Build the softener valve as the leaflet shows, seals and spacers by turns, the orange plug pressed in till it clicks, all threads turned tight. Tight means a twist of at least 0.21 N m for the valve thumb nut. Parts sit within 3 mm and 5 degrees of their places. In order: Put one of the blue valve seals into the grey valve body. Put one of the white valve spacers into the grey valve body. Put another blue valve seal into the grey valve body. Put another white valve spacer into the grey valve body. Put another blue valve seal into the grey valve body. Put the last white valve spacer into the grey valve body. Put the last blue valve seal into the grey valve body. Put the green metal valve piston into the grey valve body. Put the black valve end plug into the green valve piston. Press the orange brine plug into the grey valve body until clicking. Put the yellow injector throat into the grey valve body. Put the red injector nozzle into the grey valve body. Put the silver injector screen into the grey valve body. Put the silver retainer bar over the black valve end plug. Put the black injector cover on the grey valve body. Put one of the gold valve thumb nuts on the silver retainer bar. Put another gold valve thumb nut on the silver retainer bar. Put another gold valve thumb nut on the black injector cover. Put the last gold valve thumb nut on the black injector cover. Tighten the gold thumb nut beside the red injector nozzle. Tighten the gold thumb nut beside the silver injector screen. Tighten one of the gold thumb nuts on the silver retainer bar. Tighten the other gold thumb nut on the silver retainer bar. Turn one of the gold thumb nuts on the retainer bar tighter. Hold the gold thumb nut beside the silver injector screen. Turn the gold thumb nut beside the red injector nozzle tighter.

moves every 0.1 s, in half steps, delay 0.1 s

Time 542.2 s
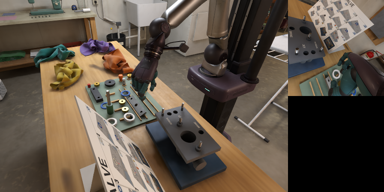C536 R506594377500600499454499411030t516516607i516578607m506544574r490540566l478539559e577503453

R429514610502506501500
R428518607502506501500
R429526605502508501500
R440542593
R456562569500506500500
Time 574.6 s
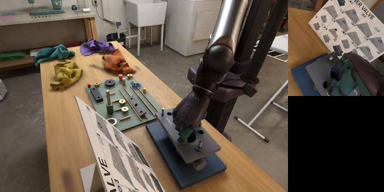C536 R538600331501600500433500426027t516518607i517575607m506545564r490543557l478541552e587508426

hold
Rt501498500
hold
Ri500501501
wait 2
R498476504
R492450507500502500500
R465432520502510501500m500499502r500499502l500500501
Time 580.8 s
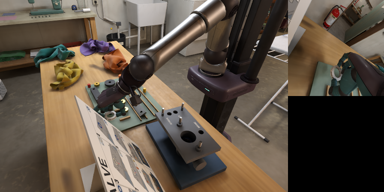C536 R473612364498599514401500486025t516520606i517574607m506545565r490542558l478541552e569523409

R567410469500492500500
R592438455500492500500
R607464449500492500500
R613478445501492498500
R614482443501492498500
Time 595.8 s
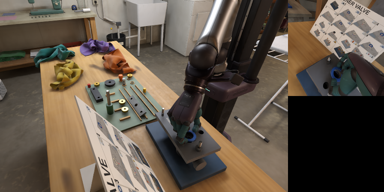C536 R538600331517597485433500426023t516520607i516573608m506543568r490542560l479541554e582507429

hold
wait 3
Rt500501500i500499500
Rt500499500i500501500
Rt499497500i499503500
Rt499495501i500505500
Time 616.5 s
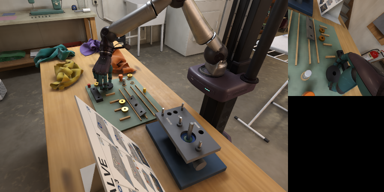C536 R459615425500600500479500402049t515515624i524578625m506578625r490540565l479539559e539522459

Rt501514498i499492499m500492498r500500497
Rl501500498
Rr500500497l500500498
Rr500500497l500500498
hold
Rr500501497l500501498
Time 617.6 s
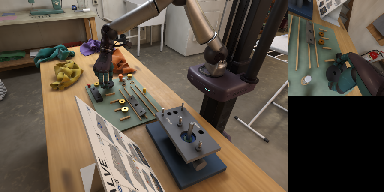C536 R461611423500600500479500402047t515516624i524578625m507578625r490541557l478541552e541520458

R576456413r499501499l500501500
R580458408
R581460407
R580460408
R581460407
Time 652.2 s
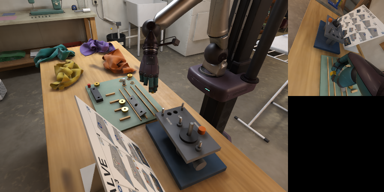C536 R514600396500600501497501400007t514536624i524559626m506557625r490542558l478541553e579502455

R551454391
R553454392
R552454394
R549460399
R544470408
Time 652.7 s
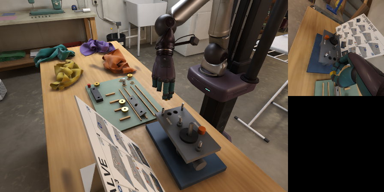C536 R525590371499600501497501400007t515536624i524559626m506557625r490542558l478541552e583501453

R534490428
R522512453
R512522477
R506516492
hold
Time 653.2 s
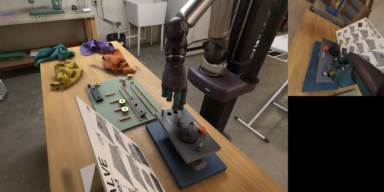C536 R531590358500600501497501400007t515536624i524559626m506557625r490542558l478541552e580502448

R501500503
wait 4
R500498504
hold
hold
hold
R499504506499500497500
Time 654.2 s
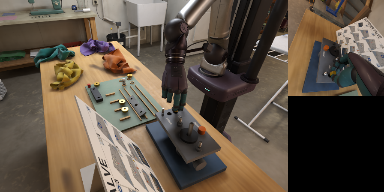C536 R531591358499600500497500400007t515536624i524559626m506557625r490542558l478541552e580502448

R498512508497500496500
R499516506
R502516505
R503514504
R501512503
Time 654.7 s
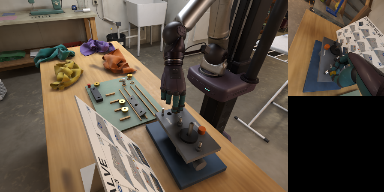C536 R531593359501600499497499400007t515536624i524559626m506557625r490542558l478541552e579503448

R501508503
Rt501506498i499495498
hold
hold
Rt500503499i499498499m500499499
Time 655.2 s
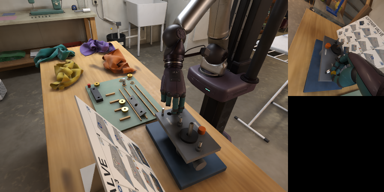C536 R531595359501600499497499400007t515536624i524559626m506557625r490542558l478541552e578503447

Rt500500501i500500501m500501500
Rt500498500i500502500m500502500
Rt500496500i500504500m500504500
Rt500494500i500505500m500506500r500500502l500500502
Rt501493500i500505500m500506500r500500503l500500503
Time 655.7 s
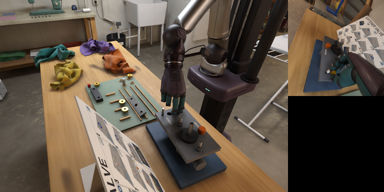C536 R531595359501600499497499400010t515535624i524561626m506559625r490542558l478541552e578503447

Rt501494500m500503500r500500504l500499503
Rt501495500i499502499r500500503l500500503
Rt500497500i499500500
Rr500498504l501499504
Rt500505499i500498499m500498499r500498503l501499502
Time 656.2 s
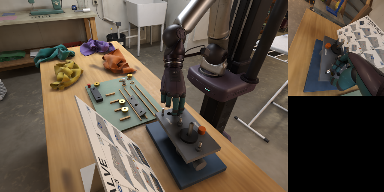C536 R531595359501600499497499400023t515528624i523566625m506564625r490542563l478541557e578503447

Rt500508499i500496499m500497499r500499499l501499499
Rl501500497
Rr500500497
R497486505t500495501i500503501m500502501r500500503l500500503
R490462511500502500500t499495501i500502501r500500502l500499502
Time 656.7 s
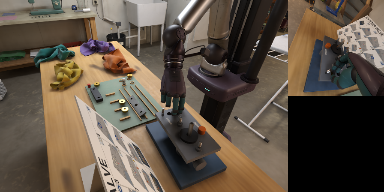C536 R531595359501600499497499400012t515535623i523562625m506562624r490540562l479539556e578503447

R468452524500504500500r500500502l500500502
R438462547500506500500r500500501l500500501
R411484565500508500500
R398500574500510500500r500500501
R394510576500512500500
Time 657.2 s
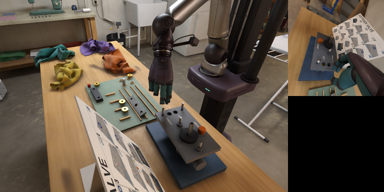C536 R519589367501600499493499400019t515530624i523564625m506564625r490540565l478539560e578502449

R396516577500512500500
R396516577500510500500
R396516577500510500500
R396516577499510502500
R396516577501510503500e445522497
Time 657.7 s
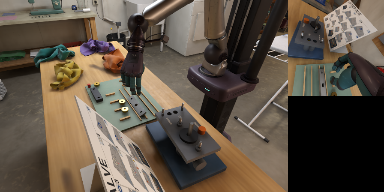C536 R496592384501600499484500401019t515530624i523564625m506564625r490540566l478539560e568505450

R396516577502510501500
R397516575502510501500
R396516577500512500500
R397516575499512502500
R396516577499510502500
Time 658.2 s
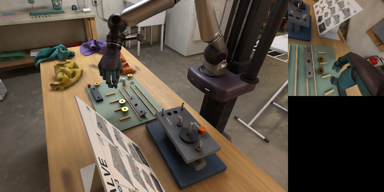C536 R474596399501600500477500403019t515530624i523564625m506564625r490540566l478539560e555511450

R394516576501510503500
R395516574502510501500
R397516575502512501500
R403520572500512500500
R411524565499510502500
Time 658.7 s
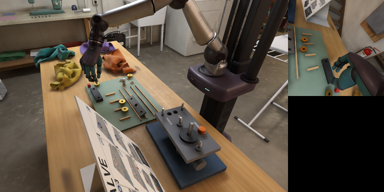C536 R448600417500600500469500405019t515530624i523564625m506564625r490540566l478539560e539522454

R432532551499510502500
R456540534
R478536518501506503500
R492522507
hold
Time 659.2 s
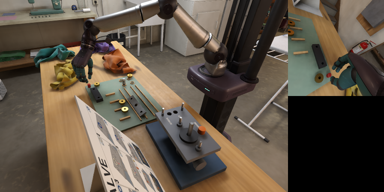C536 R436607426500600500463500407019t515530624i523564625m506564625r490540566l478539560e528533457

R502500501500500500500
hold
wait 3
R503498499
R504498497
hold
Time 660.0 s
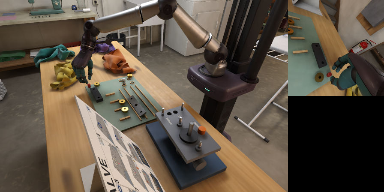C536 R436608426500600500463500407019t515530624i523564625m506564625r490540566l478539560e528534457

hold
hold
R504514502
R504528502
R504536502e492512494
R502530501
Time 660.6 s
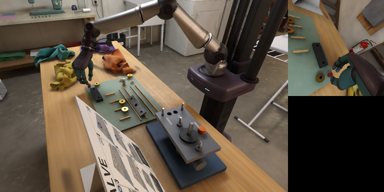C536 R436610426500600500463500407019t515530624i523564625m506564625r490540566l478539560e528534457

R503518499
hold
R502500501
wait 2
Rt500504500i500495500m500495500
hold
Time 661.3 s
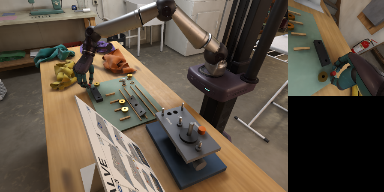C536 R436615426500600500463500407019t515530624i523564625m506564625r490540566l478539560e527535456

Ri500494500m500495500
Rt500503501i500494500m500495500
Rt500501501i500496500m500495500
Rt500499500i500500499m500495500
hold
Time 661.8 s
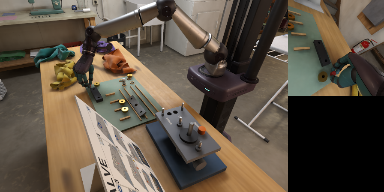C536 R436615426500600500463500407009t514533625i524558626m506557626r490540566l478539560e527535456

Rt501508498i500495499m500499499l501500499
Rt501511498r500500497l501500497
Rt501509499
Rt501506499m500498499r500500497
Ri498495498r500501498l500501498
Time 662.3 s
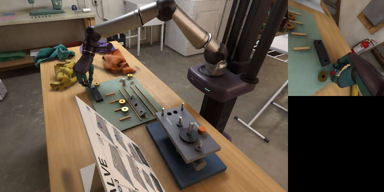C536 R436614426500600500463500407007t514535625i525557626m506555626r490540564l479539557e527535456

Rt501506498i498494498r500501498
Rt501507498r500501498l500501498
Ri499495498r500501498
Rt502507498
R508490497t502508498l500500499
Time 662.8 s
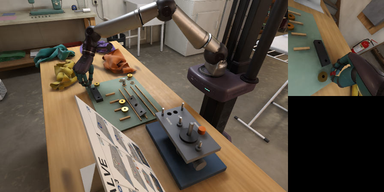C536 R436614426500600500463500407007t514534625i524556626m506555625r490541560l479540555e527535456

R515474492i498494498r500500499
R537460476
R563456456
R588460437
R602466428r499501499l500501499
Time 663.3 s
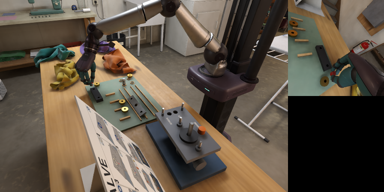C536 R441609422500600500463500407007t514534625i524557626m506555625r490541559l478540554e532529455

R607470426t502509498i499493498m500497499
R609472427r500501499
R609472427r500500499
R608472425
R608470425
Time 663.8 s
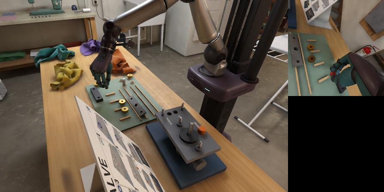C536 R462603407500600500463500407006t514534625i524557626m506555626r490542558l478541553e550514451

R607472426
R607472426
R607472426
R607472426
R609472427
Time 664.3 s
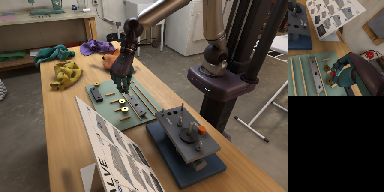C536 R488597389500600500463500407006t514534625i524557626m506555626r490542558l478541553e567506449

R607472426
R607472426
R606472428
R606472428t503509497i498493497l501500499
R601476433
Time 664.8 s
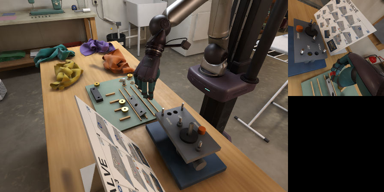C536 R512591372500600500463500407006t514534625i524557626m506555626r490542558l478541553e581502450

R594486438
R574502452
R548522468
R523528485
R509520496
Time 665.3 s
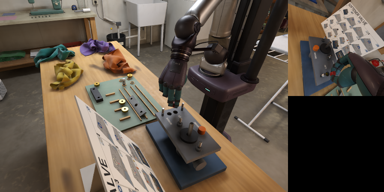C536 R530589359499600501463500407006t515534625i524557626m506554625r490542558l479541552e587501450

hold
hold
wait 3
R499498506
hold
hold
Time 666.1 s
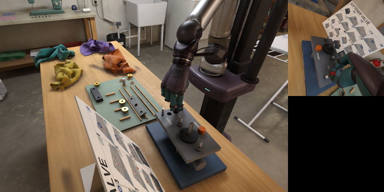C536 R532592358500600500463500407006t515534625i524557626m506554625r490542558l479541552e586501449

hold
R498502504497500501500
R498508504496500503500
R498512504
R501512503497500501500
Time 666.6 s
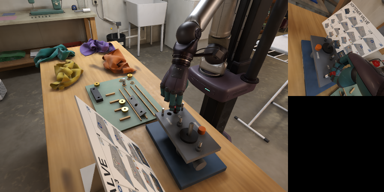C536 R531593358499600499463499407006t515534625i524557626m506554625r490542558l479541552e586501449

R501510503
R501510503
hold
hold
Rt502508498m500499499
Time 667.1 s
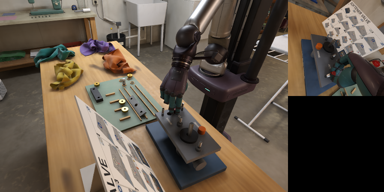C536 R531595358499600498463498407006t515534625i524557626m506554625r490542558l479541552e585501448

hold
hold
Rt501504499i499496499m500499500
Rt500501500i500499500
Rt500498500i500502500m500502500
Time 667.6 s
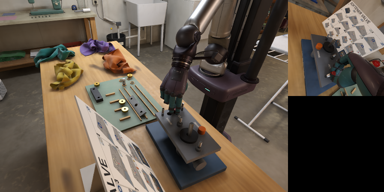C536 R531595358499600498463498407007t515534625i524557626m507555626r490542558l479541552e585501448

Rt500495500i500504500m500504500
Rt500493500i500507500m500509500r500500502l500499502
Rt500493500i499506499m500509500r500500503
Rt500493500i499503499m500505500r500499504l500498505
Rm500501500r500500504
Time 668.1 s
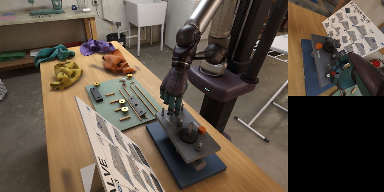C536 R531595358499600498463498407018t515530624i524564626m507563626r490542559l478540553e585501448

Rl500500503
Ri500499500r500500502l501500502
Rr500500502
Rt501498501l500500502
Rr500499501l500500501
Rt501499501r500499501l500500501
R495492511
R485478526
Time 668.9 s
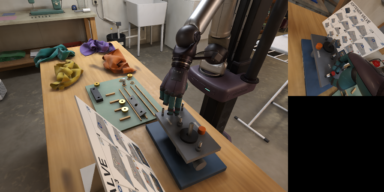C536 R531595358499600498463498407022t515527624i523563625m507564625r490541565l478539559e585501448

R466474550t500501500r500500501
R447482578t500503500
R431498600
R425508608
R423512611503500499500t499501500
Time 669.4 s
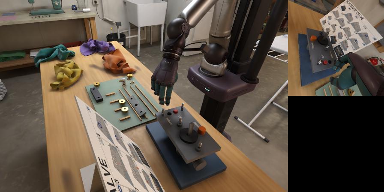C536 R523592370499600498463498407020t516529625i523563625m507564625r490540566l478539560e586501453

R423514611
R423514611
R423514611e472504497
R424514610
R424514610
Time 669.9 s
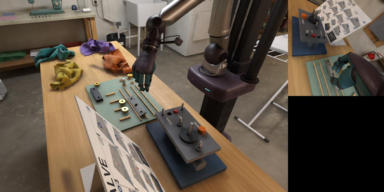C536 R505595395499600499463499407019t515530625i523563625m507564625r490540566l478539560e582501455

R424514610
R423514611
R428516607
R434516599503500499500
R445518582
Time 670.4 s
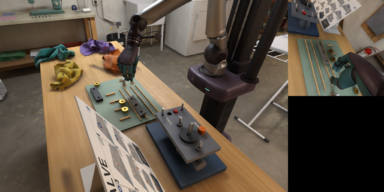C536 R488599419499600499463499407019t515530625i523563625m507564625r490540566l478539560e571504455

R458522564
R475520541
R487512520
hold
hold
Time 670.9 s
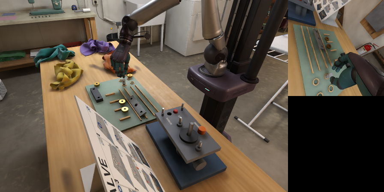C536 R479603432500600500463500407019t515530625i523563625m507564625r490540566l478539560e562507457

hold
hold
hold
R503498499
R504498497
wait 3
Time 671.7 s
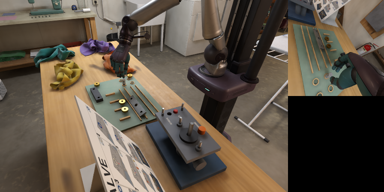C536 R479603432500600500463500407019t515530625i523563625m507564625r490540566l478539560e562507457

R499514502
R499528502
R499536502
R502532501
hold
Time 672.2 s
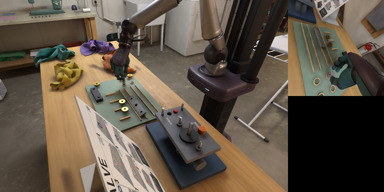C536 R479608431500600500463500407019t515530625i523563625m507564625r490540566l478539560e560508457

R502508501
hold
hold
hold
Rt500506500i500496501m500494500
hold
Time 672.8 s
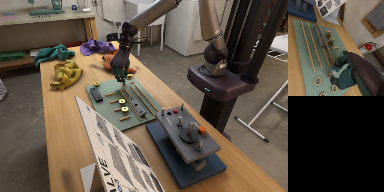C536 R479610431500600500463500407019t515530625i524563625m507564626r490540566l478539560e559509457

Rt500506500i500495500m500494500
Rt500506499i500493499m500494499
Rt500501499i500496499m500494499
Rt501505498m500498499
Rt501510497i499497499m499498499r500500497l501500498
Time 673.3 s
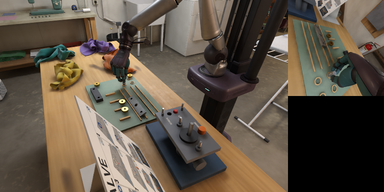C536 R479610431500600500463500407008t515534625i524558626m507556626r490540566l478539560e559509457

Ri499498499m499499499
Rt501509498i499497499r500500497l501500497
Rt501507498i499496498r500500497
Ri499495498m500497498r500500497l500500498
Rr500500497l500500498
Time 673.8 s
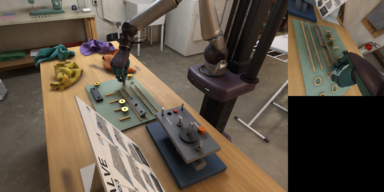C536 R479610431500600500463500407007t515536624i524559626m506557626r490540563l479539557e559509457

Rl500500498
Rr500501498l500501498
R502496501t501508498r500501498
R507482495l500501499
R514464482500496500500
R531454453500492500500r500501499l500501499
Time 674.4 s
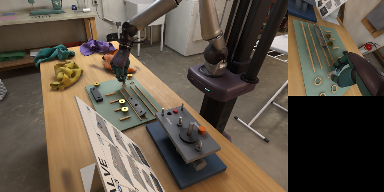C536 R479609431500600500463500407007t515536624i524559625m506557625r490541559l478540553e559508457

R546454427500490500500
R560460407500488500500
R567462399500488500500
R569464396500486500500
R567464395498486499500
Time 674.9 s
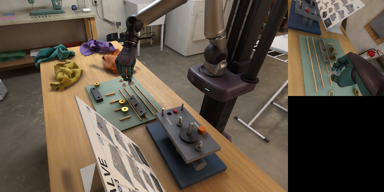C536 R489600416500600501470501405007t515536625i524559625m506557625r490542558l478541552e569504455

R566466397498486499500
R566466397498488499500
R568466398500488500500
R569464396500488500500
R568464398500488500500
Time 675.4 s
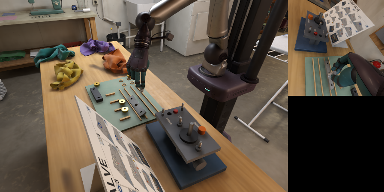C536 R503592392500600500479500402007t515536625i524559625m506557625r490542558l478541552e578502453

R566464397498486499500
R565466398498486499500
R565468398497488501500
R560476407499488502500
R554488420500488500500
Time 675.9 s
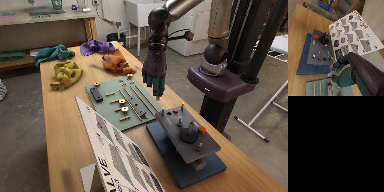C536 R518585368500600500489500401007t515536625i524559625m506557625r490542558l478541552e580502450

R537508445500490500500
R523524467498492499500e491506478
R511522488
R505512498
hold
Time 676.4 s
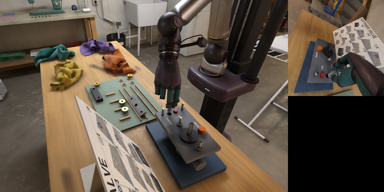C536 R526587356500600500497500400007t515536625i524559625m506557625r490542558l478541552e578503445

hold
hold
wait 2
R500498504
Rt500508497i499494498m500498499
hold
